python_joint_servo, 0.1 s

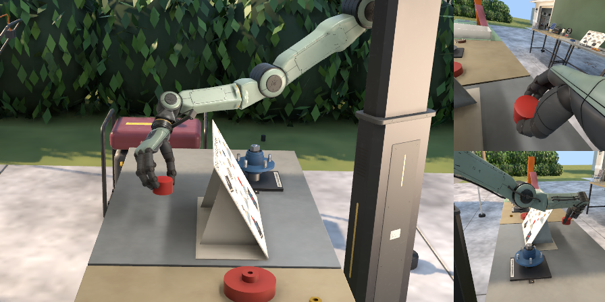R joints -81 51 35 46 -61 -33, 32 772 126, -47 -3 -88, -30 95 12, 51, tips 19 20 149, 31 91 150, 8 90 150, -13 52 68. Torso joints 725. Base. Camera -1548 1551 816, 80 -51 -32, -53 -85 3
arm.servo_j([-1.406, 0.895, 0.610, 0.809, -1.062, -0.580])
arm.gripper.move(0.051)
arm.move_thumb(0.019, 0.020, 0.149)
arm.move_index(0.031, 0.091, 0.150)
arm.move_middle(0.008, 0.090, 0.150)
arm.move_ring(-0.013, 0.052, 0.068)
torso.move(0.725)
base.move(0.000, 0.000, 0.000)

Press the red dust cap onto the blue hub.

arm.servo_j([-1.406, 0.894, 0.615, 0.807, -1.065, -0.576])
arm.gripper.move(0.036)
arm.move_thumb(0.022, 0.052, 0.142)
arm.move_index(0.029, 0.074, 0.147)
arm.move_middle(0.008, 0.075, 0.146)
